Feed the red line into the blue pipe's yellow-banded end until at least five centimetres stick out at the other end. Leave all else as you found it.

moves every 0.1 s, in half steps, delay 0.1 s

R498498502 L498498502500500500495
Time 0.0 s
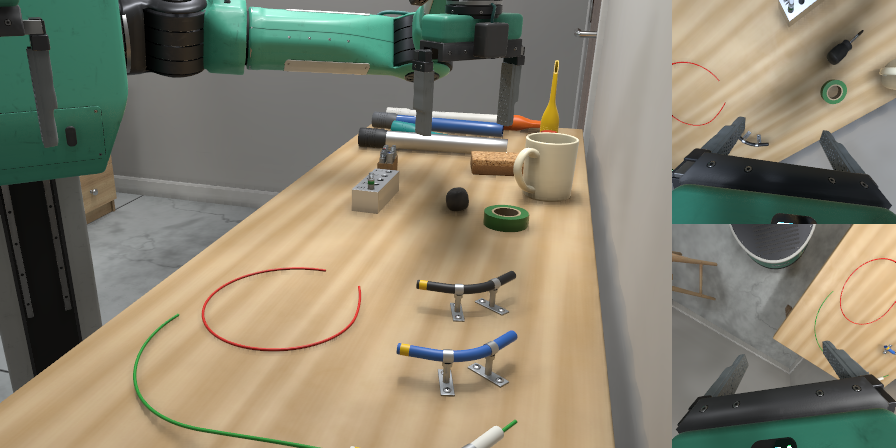C521 R428530366500600500590500545110e342508357 L539543440500600500589500545110e534527524

L490502494500490500500e500498492
L479510483500472500491e503492488
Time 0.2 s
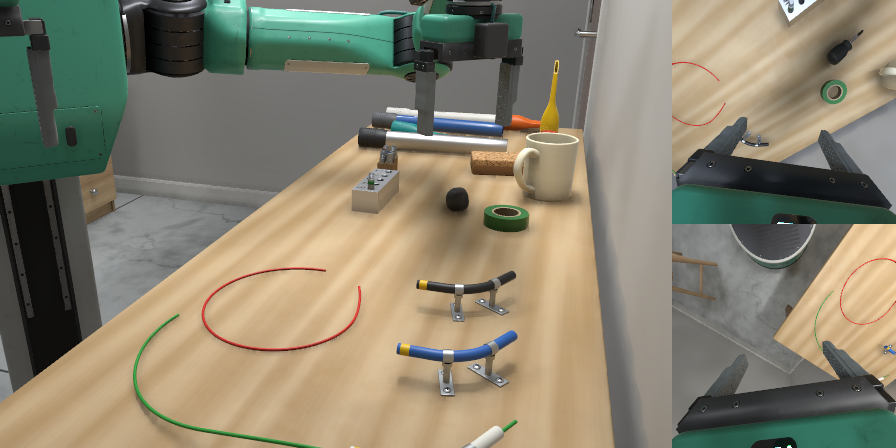C521 R429530366500600500590500545110e342508357 L539543440500600501589500546105e534527524

L465520468500450500500e503496476
R496500500 L454528456500432500491e504500464
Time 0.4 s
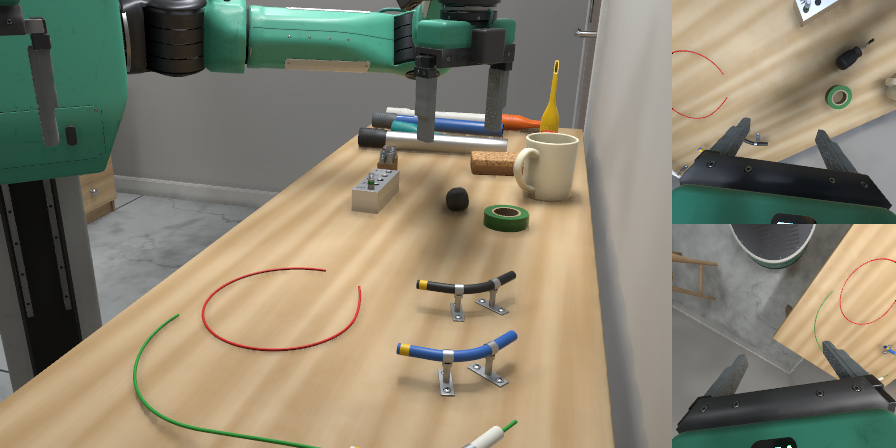C521 R429531366499600500590500545110e342508357 L536545438500600501582500558096e534526523

L446534449500424500500e502506454
L446536449500420500491e502510454
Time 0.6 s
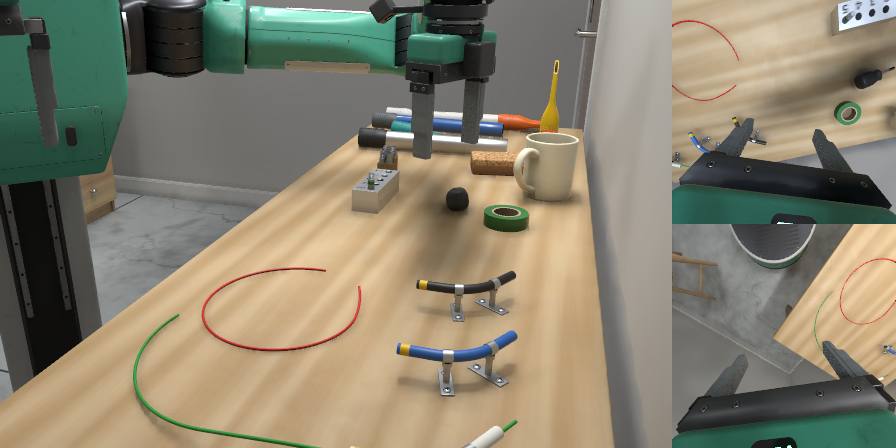C521 R428530366500600500590500545110e342508357 L531549432500600501563500578087e534526520

L446536449500420500500e500516448
L446534449498420500491
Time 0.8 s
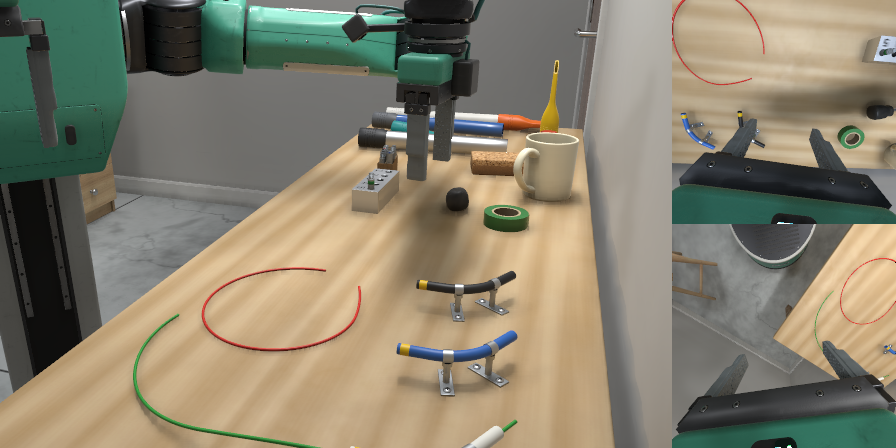C521 R428531366500600500590500545110e342508357 L526553426500600501537499593078e535527515

L444534449498418500500
L444536451500418500491
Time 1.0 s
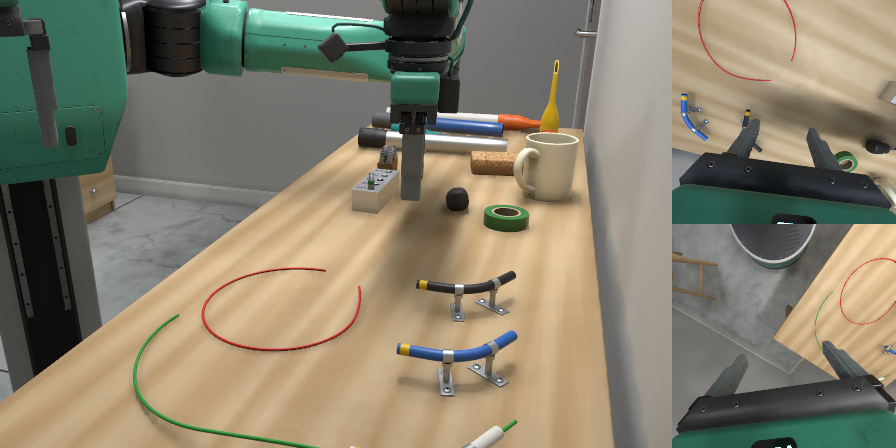C521 R429531366500600500590500545110e342508357 L520557421500600500508500600069e534529509

L448538451500420500500
L450542452500420500493
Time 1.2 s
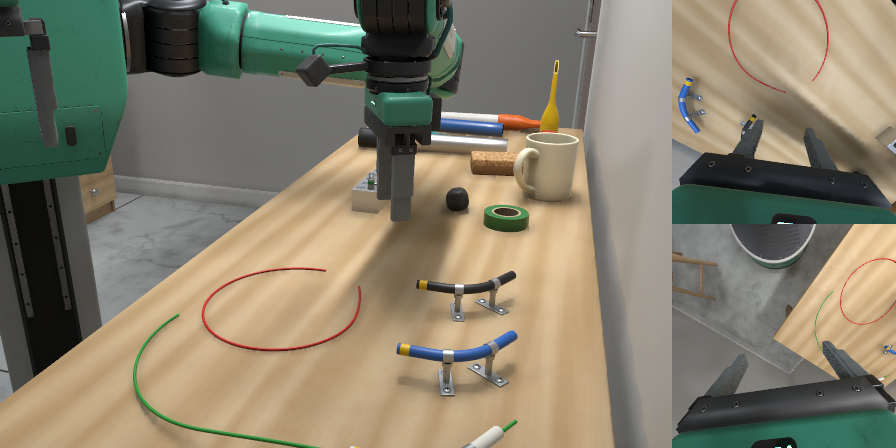C521 R428531366500600500590500545110e342508357 L514561415500600501477499597060e534532503

L456546460500422500500
L465550468498428500495
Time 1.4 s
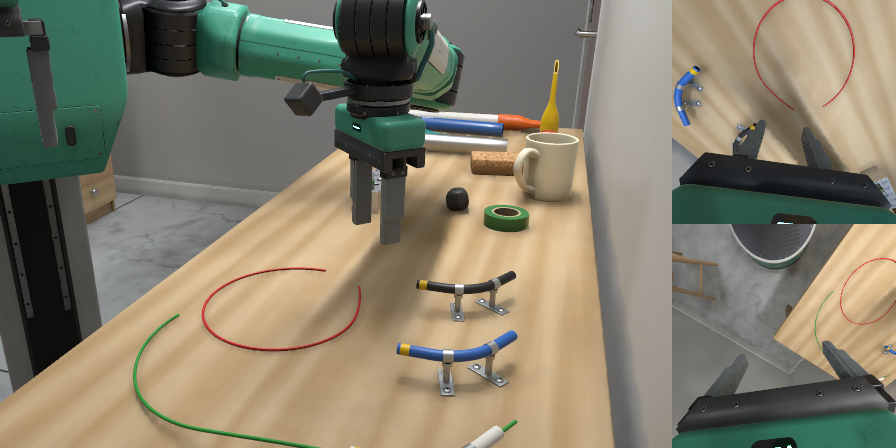C521 R428531366500600500590500545110e342508357 L509566410500600501450499586053e533535497

L477550479498440500500e493520480
L484544489500450500500
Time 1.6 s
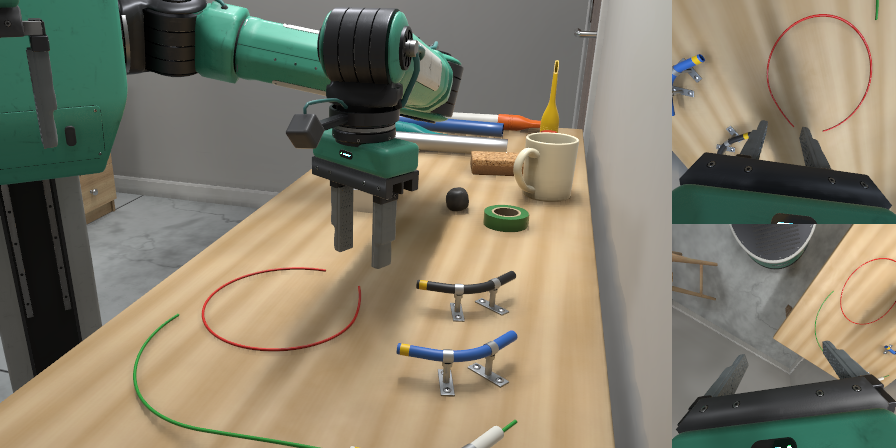C521 R428531366500600500590500545110e342508357 L506572407500600501429499571048e532538494

L488534493500466498500
L490526496500482500500
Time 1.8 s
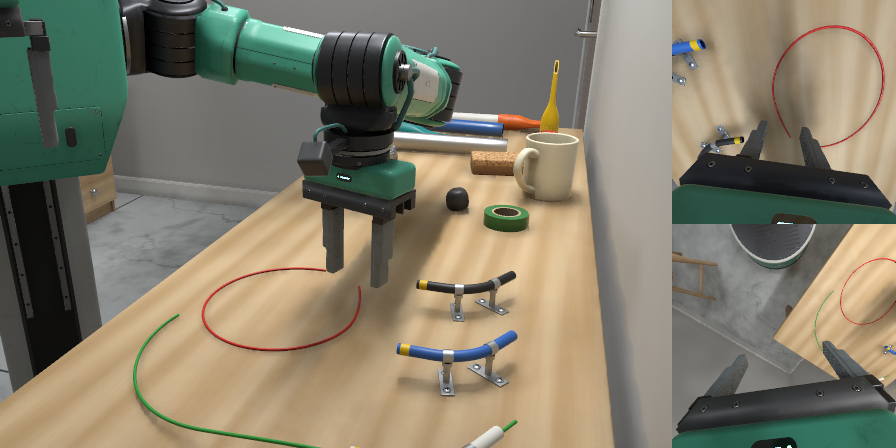C521 R428531366500600500590500545110e343508357 L505577406500600501418499558048e531539493

L494514498
L498504500498500500497
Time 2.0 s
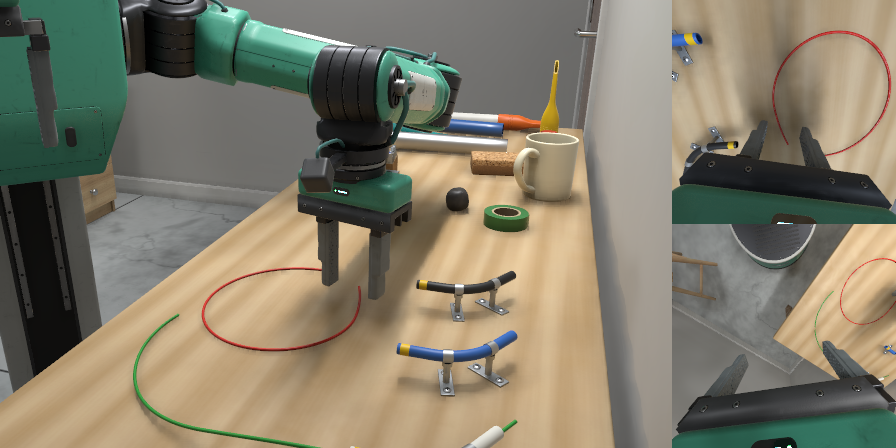C521 R428531366500600500590500545110e343508357 L504580405500600501415499553048e531541492

L498498502498500498497
L498496502
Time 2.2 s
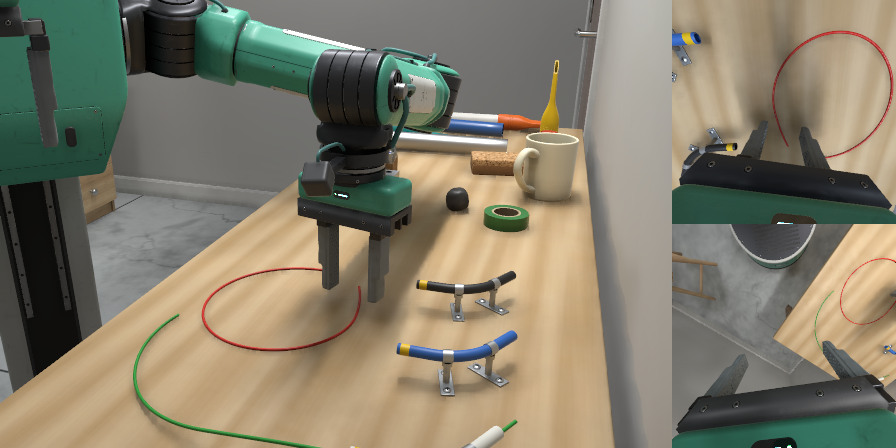C521 R428531366500600500590500545110e342508357 L505580405500600500416500554045e531541492

L498496500500500500500
hold
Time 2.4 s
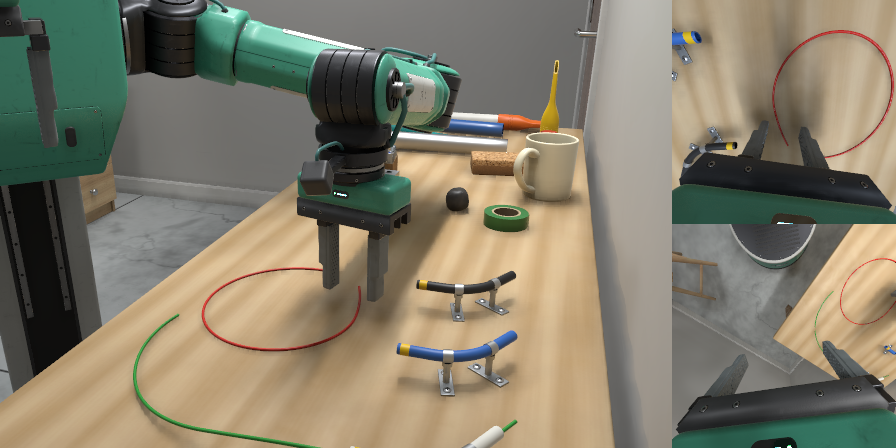C521 R428531366500600500590500545110e342508357 L505580405500600500415500553045e531541492

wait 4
L496496502
hold
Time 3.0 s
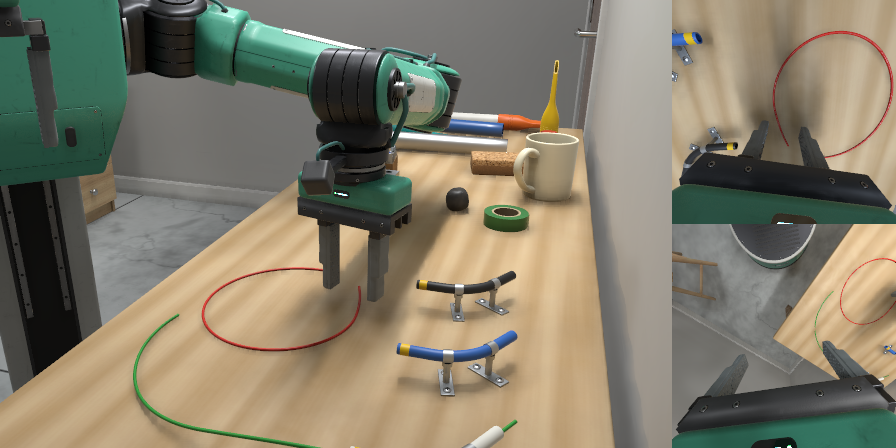C521 R428531366500600500590500545110e343508357 L505580405500600500415500553045e531541492

L496496502
hold
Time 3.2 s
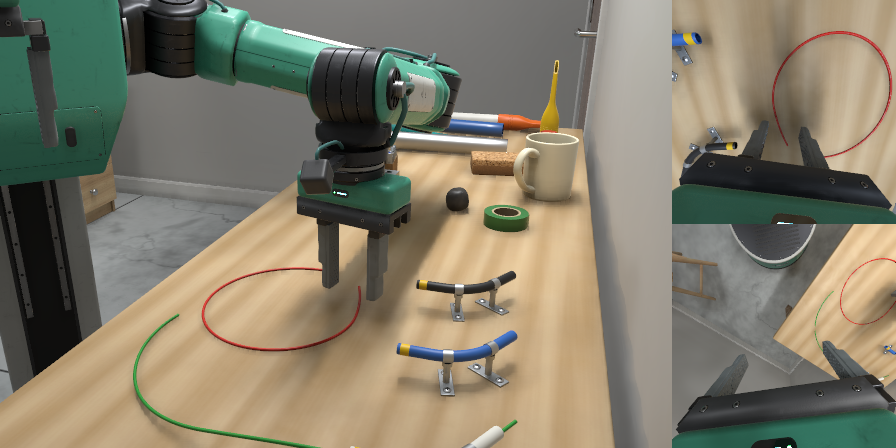C521 R428531366500600500590500545110e343508357 L504580405500600500415500553045e531541492

hold
L498498500500500500497
L502502500
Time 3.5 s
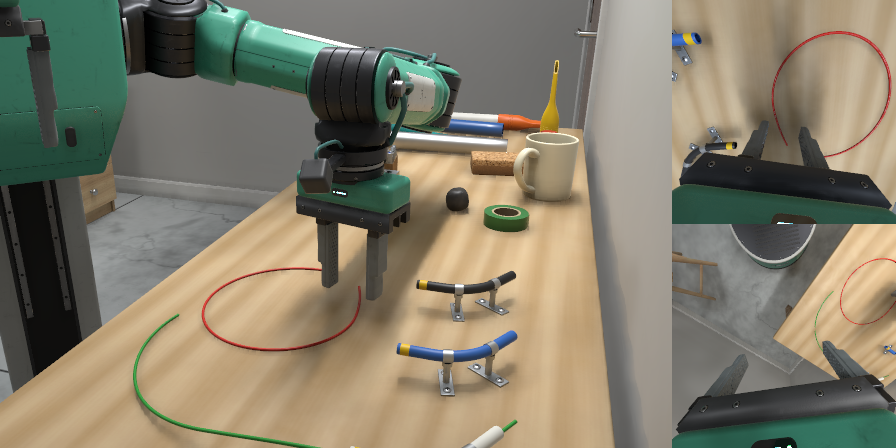C521 R428531366500600500590500545110e343508357 L504580405500600500415500553045e531541492

L504506500
L506506498500500500496
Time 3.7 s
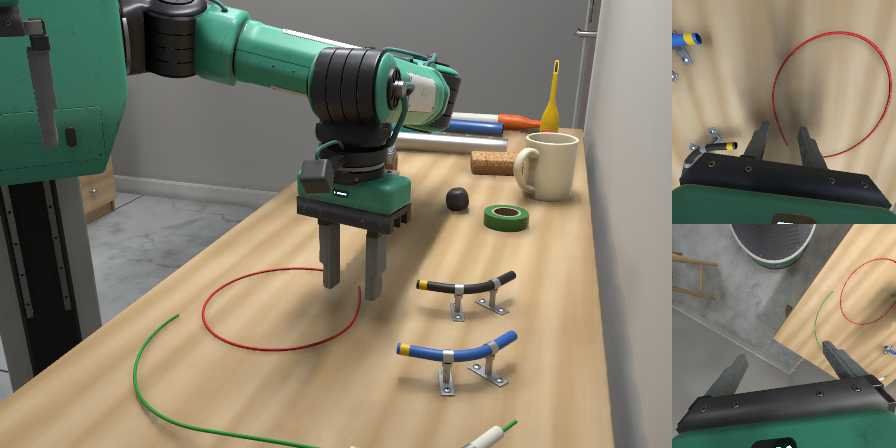C521 R428531366500600500590500545110e343508357 L505580405500600500415500553042e531541492

L504506498
L504506498
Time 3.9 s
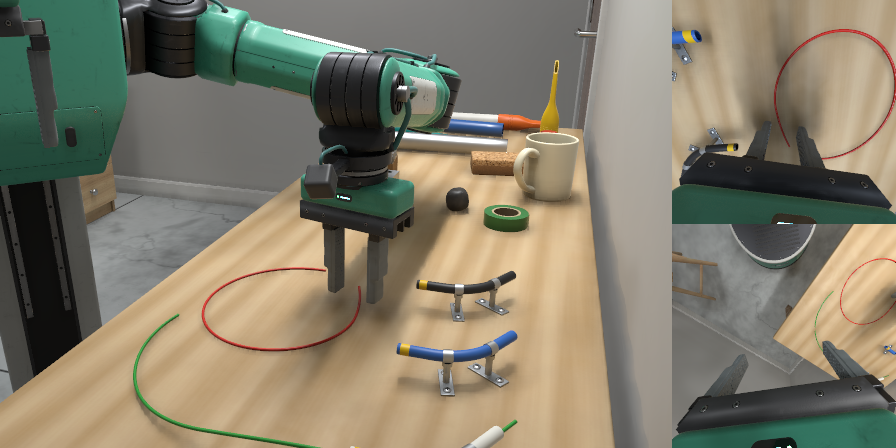C521 R428531366500600500590500545110e343508357 L505581405500600500415500553038e531542493

L504506500
L500508500
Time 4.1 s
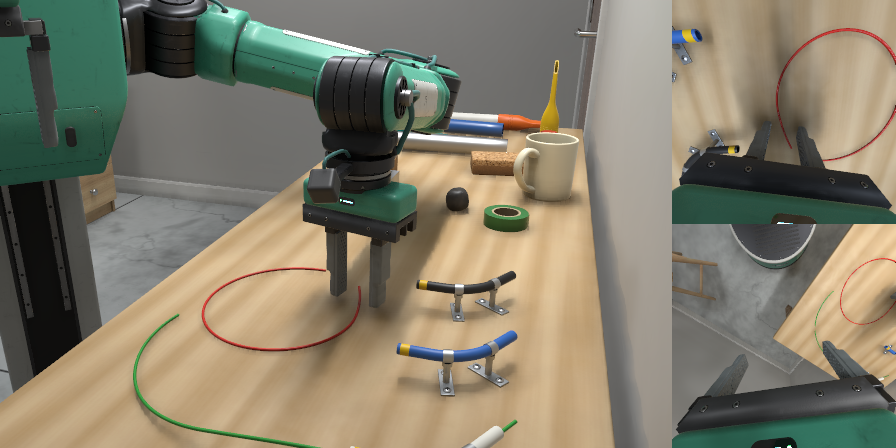C521 R428531366500600500590500545110e342508357 L506582405500600500416499554038e531542493

L498510500
L498510500
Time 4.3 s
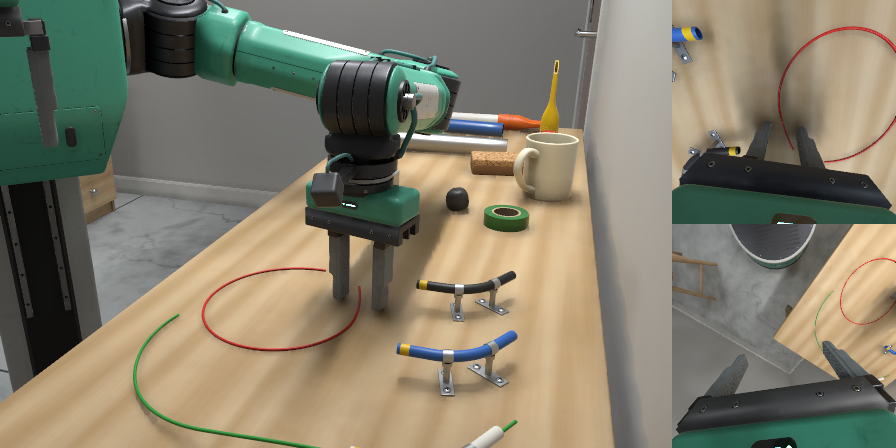C521 R428531366500600500590500545110e342508357 L506583404500600500415499553038e531542493

L498510502
L498498502
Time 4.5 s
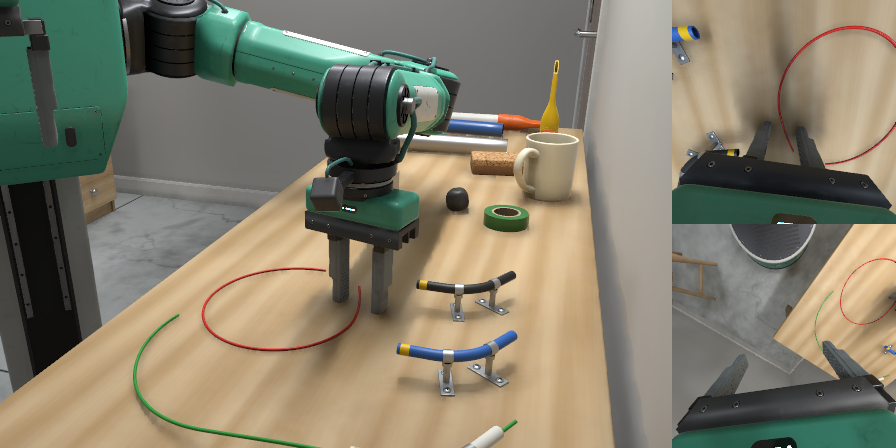C521 R428530366500600500590500545110e342508357 L506584404500600500415500553038e531543493

hold
hold
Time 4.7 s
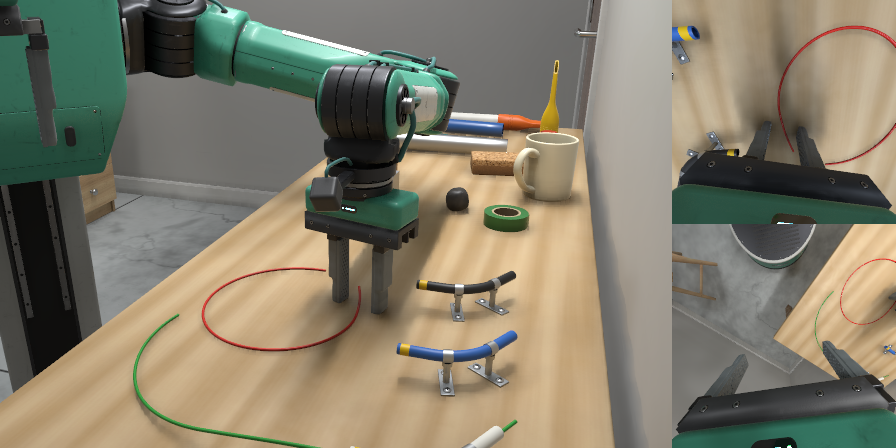C521 R428531366500600500590500545110e342508357 L506584404500600500415500553038e531543493

hold
hold
hold
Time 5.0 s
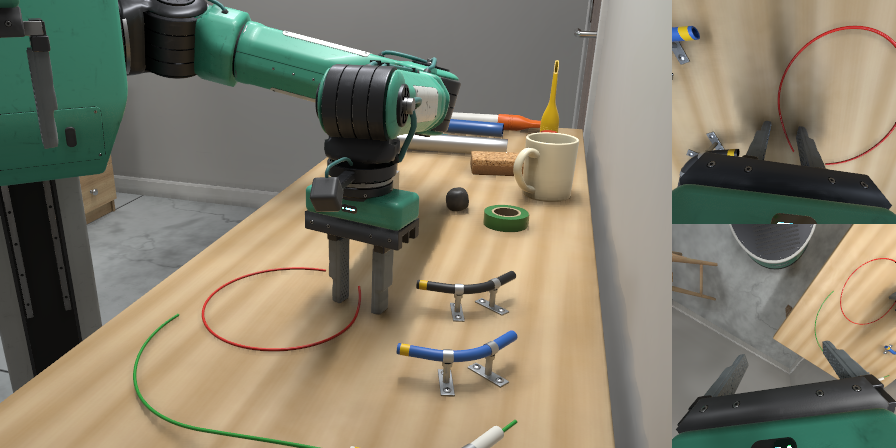C521 R428531366500600500590500545110e343508357 L506584404500600500416500554038e531543493

L498498502500500500471
hold
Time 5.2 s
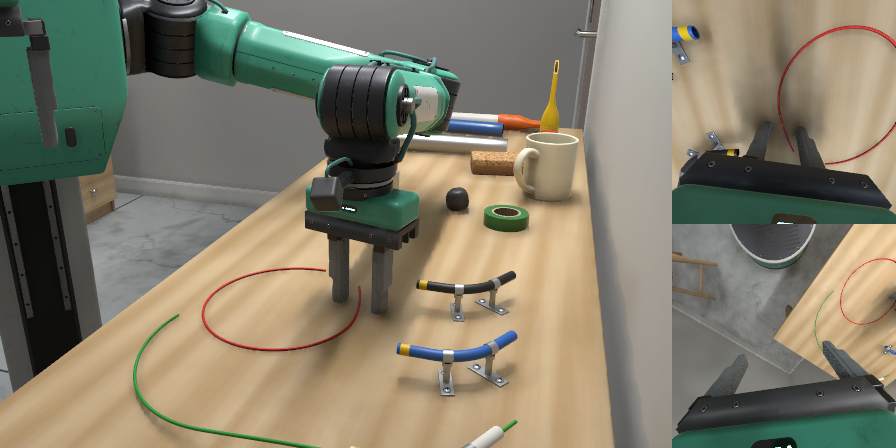C521 R428531366500600500590500545110e343508357 L506584404500600500416500554038e531543493

hold
hold
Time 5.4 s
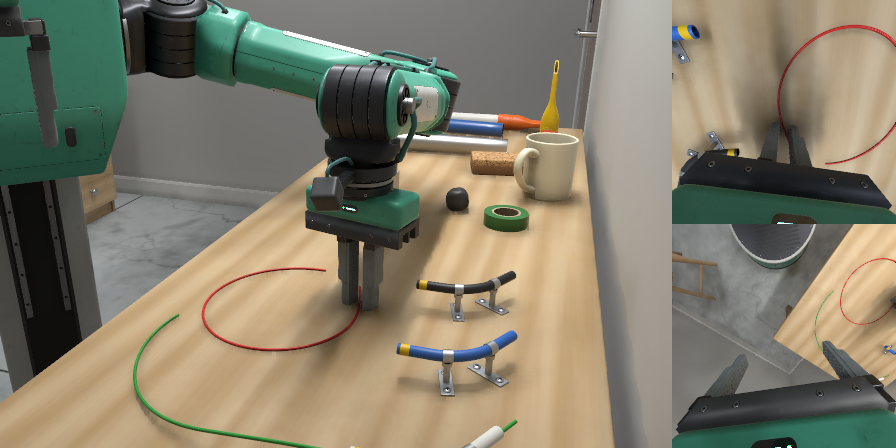C521 R428531366500600500590500545110e343508357 L507584405500600500416500554008e531543493

hold
hold
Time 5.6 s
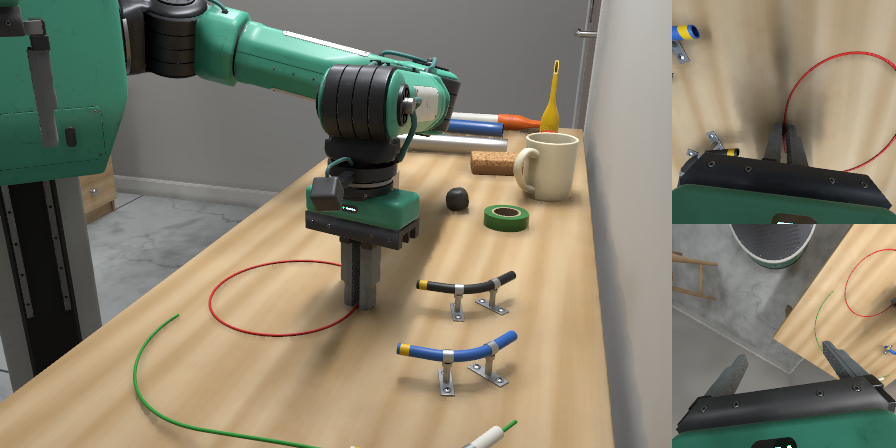C521 R428531366500600500590500545110e343508357 L507584405500600500416500554008e531543493

L496498500500500500492
hold
hold
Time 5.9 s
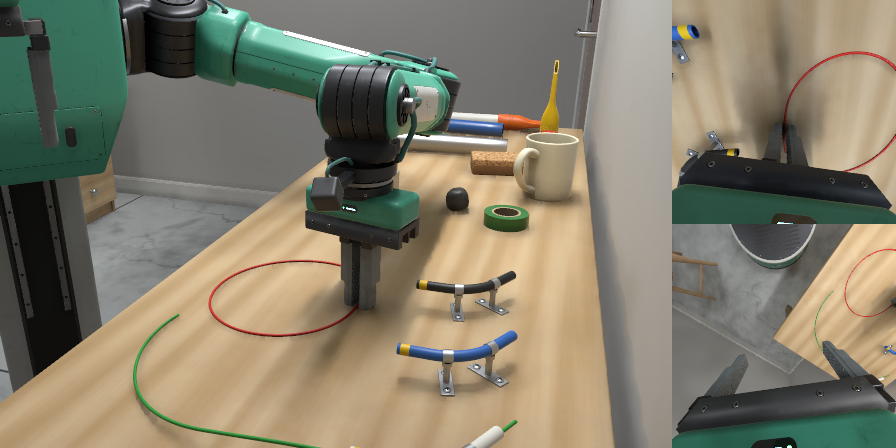C521 R428531366500600500590500545110e343508357 L506584405500600500416500554008e531543493

hold
L498496500
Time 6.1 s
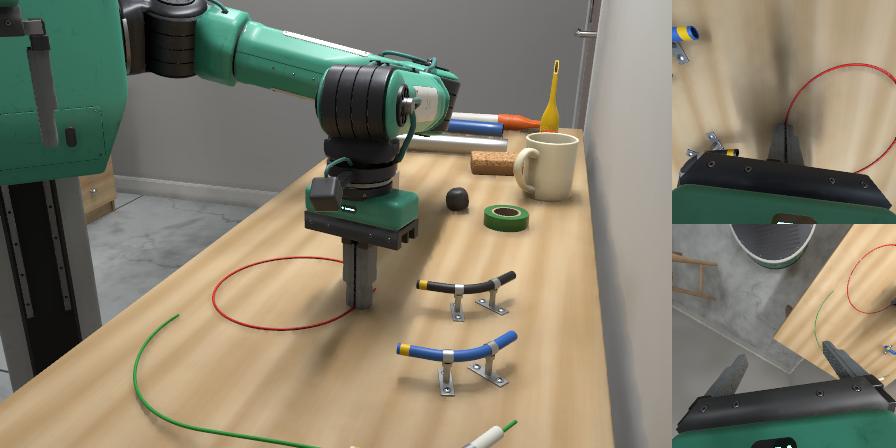C521 R428531366500600500590500545110e342508357 L506584404500600500416500554001e531543493

L498490500
L498484498500504500500
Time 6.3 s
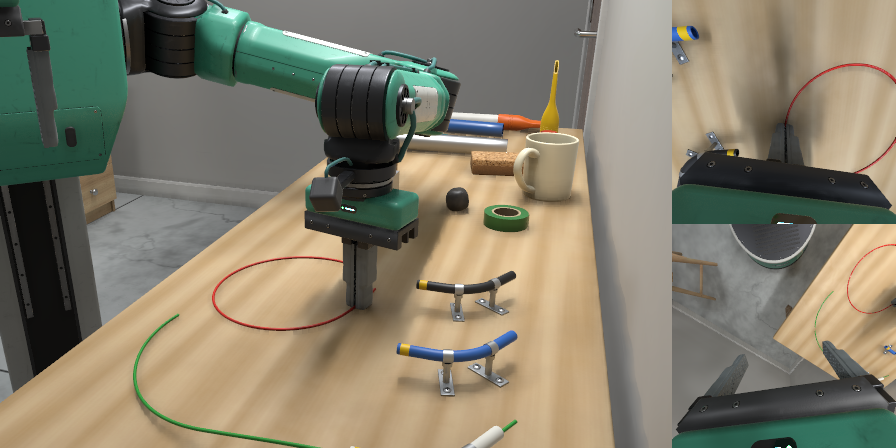C521 R428531366500600500590500545110e342508357 L506583404500600500416500554001e531543493

L498478496500508500500
L498474492500522498500
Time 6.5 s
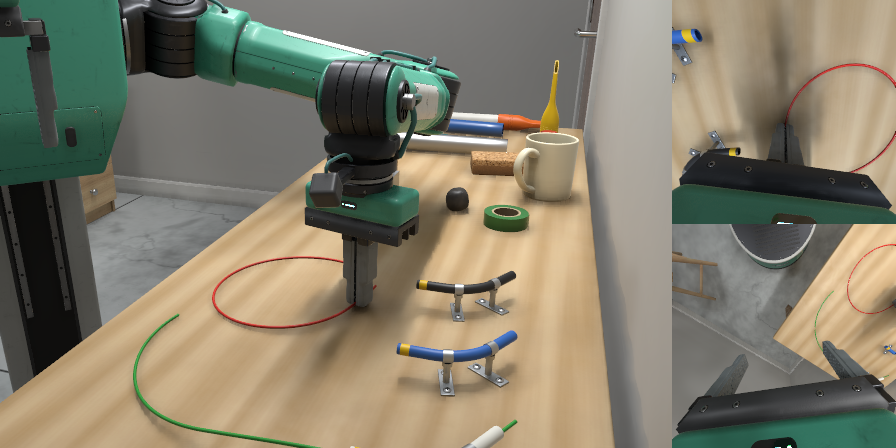C521 R428531366500600500590500545110e342508357 L506582404500600500416499554001e531542492

L496470490500544498500
L495470484500564500500
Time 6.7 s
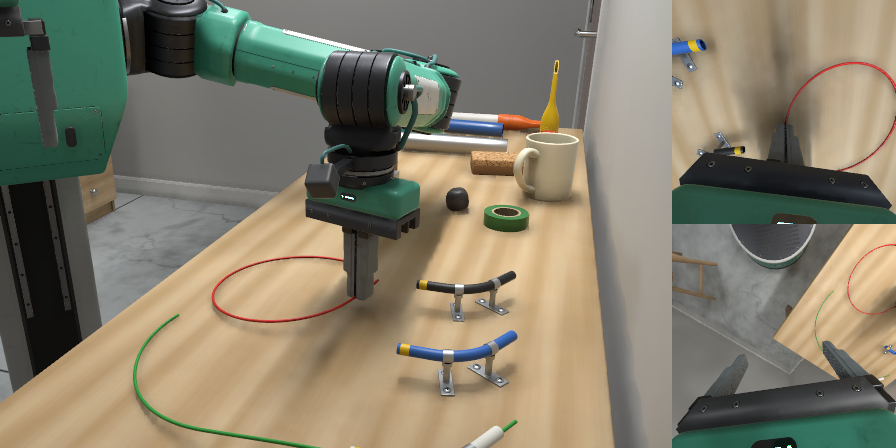C521 R428531366500600500590500545110e342508357 L506579403500600500420500560001e531541491

L495472474500576500500
L496476464500582500500
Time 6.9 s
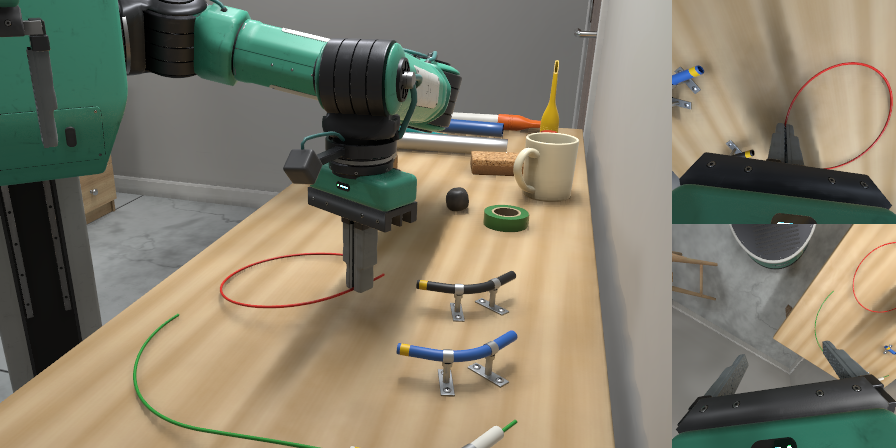C521 R428531366500600500590500545110e342508357 L506576402500600501436500577001e530540489

L496482458500582500500e490486455
L496486460500578500500e490484457
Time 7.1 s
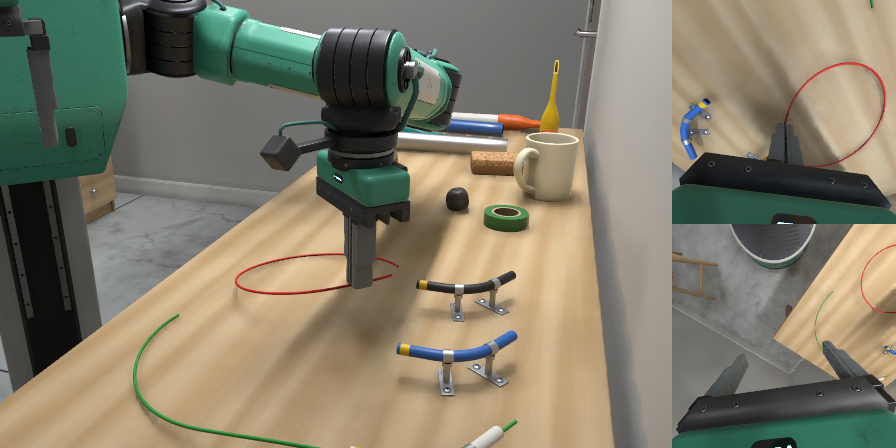C521 R428531366500600500590500545110e343508357 L506574398500600501463499593001e530539485

L496490464500570500500
L495492470498560500500
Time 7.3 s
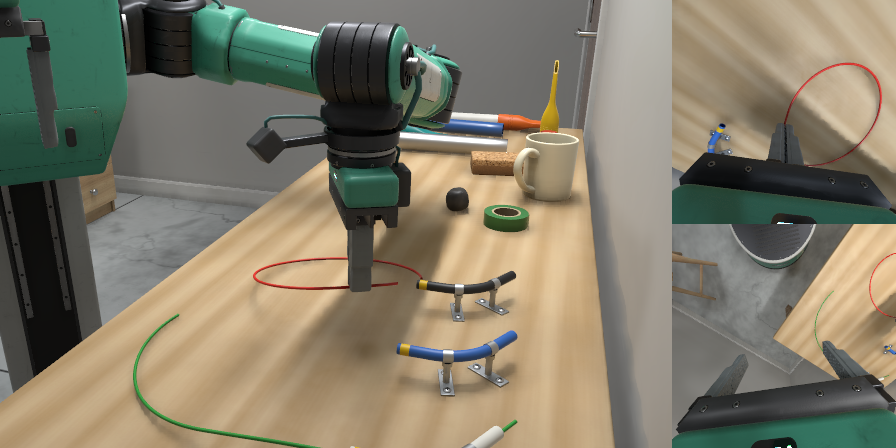C521 R428531366500600500590500545110e343508357 L506573393500600501492499600001e529537481

L495494476498550500500
L497494482500540498500
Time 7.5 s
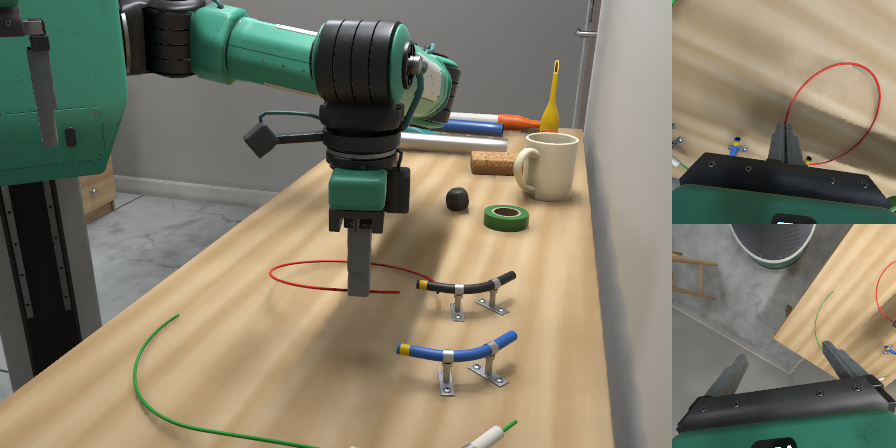C521 R428531366500600500590500545110e343508357 L506572389499600501515499599001e528537477

L497496486500528498500
L496496492498516500500
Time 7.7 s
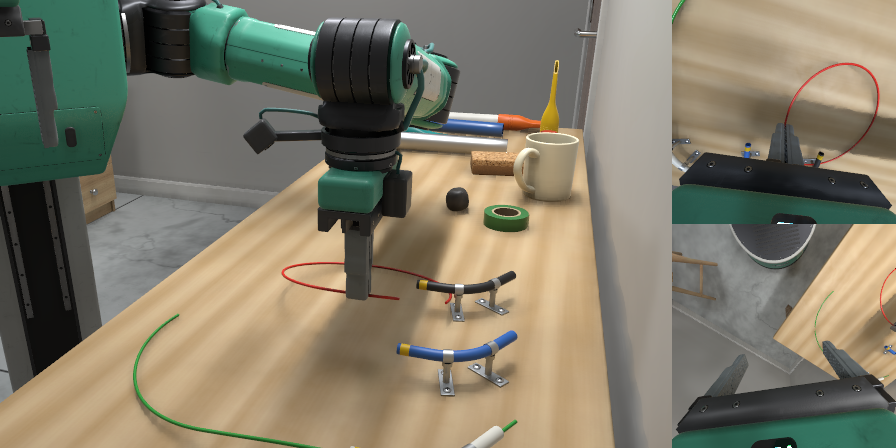C521 R428531366500600500590500545110e343508357 L505572387500600501530499595001e527536475

L498496498498508500500
L498498500500502500500
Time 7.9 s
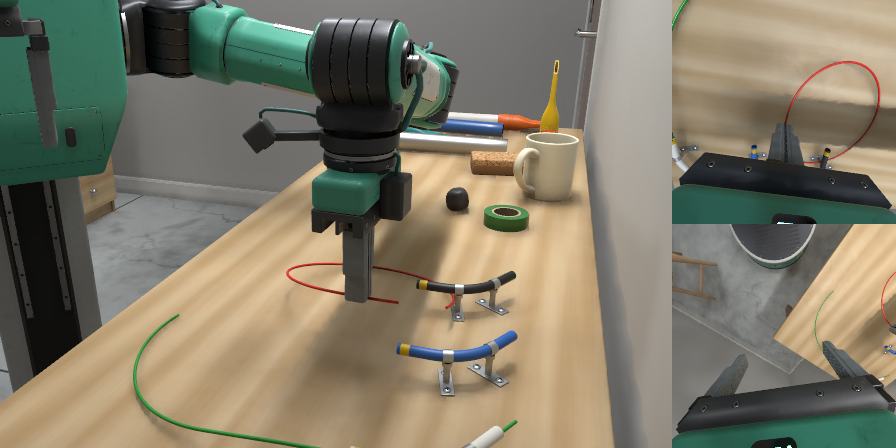C521 R428531366500600500590500545110e343508357 L505572386500600500537500593001e527536474

hold
hold
